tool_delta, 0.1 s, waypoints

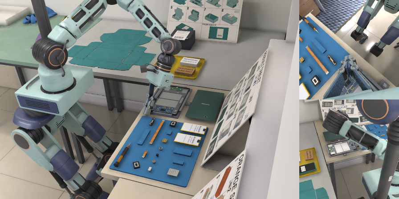R -75 834 1129, -41 87 -29, -58 0 81, 0. Base. Camera 1642, -4 57 82, 100 8 0

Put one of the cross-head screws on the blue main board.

R500500500500500500510 B500500500
